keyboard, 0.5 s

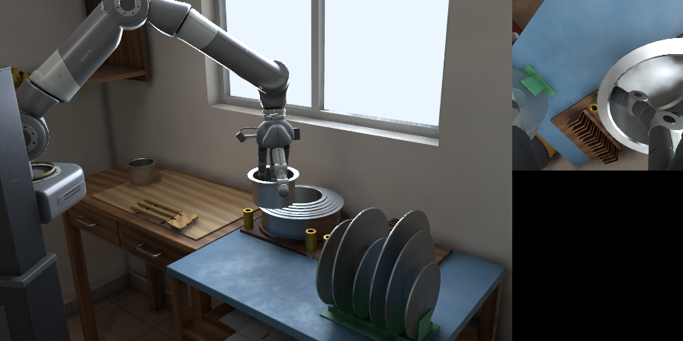R 39 505 1281, 2 98 -21, -10 21 97, 115, tips 0 -113 164, 30 110 166, 0 25 176, -30 107 168. Base. Camera 721, -1 34 94, 100 4 0

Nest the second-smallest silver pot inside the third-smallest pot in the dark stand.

> d72 f1 w87 k1 q7 x15
